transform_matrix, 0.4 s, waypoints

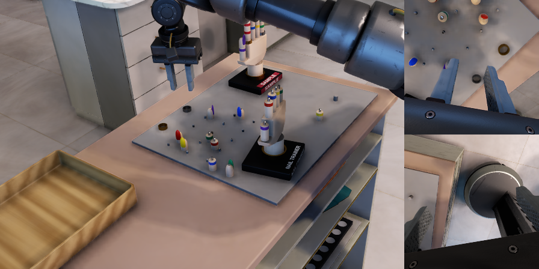R 400 -220 260, 0 0 -100, -68 -73 0, 110. L 623 399 155, 5 -6 -100, 72 70 -1, 34. Camera -331 851 708, 74 -38 -56, -51 -86 -8
right matrix: 0.734 -0.680 0.001 0.400 -0.680 -0.734 0.000 -0.220 0.001 -0.001 -1.000 0.260; gripper: 0.110
left matrix: -0.696 0.716 0.051 0.623 0.714 0.698 -0.062 0.399 -0.080 -0.007 -0.997 0.155; gripper: 0.034

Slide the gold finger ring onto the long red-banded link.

right matrix: 0.734 -0.680 0.000 0.400 -0.680 -0.734 0.001 -0.221 0.000 -0.001 -1.000 0.260
left matrix: -0.693 0.717 0.078 0.684 0.713 0.697 -0.079 0.438 -0.111 0.001 -0.994 0.091
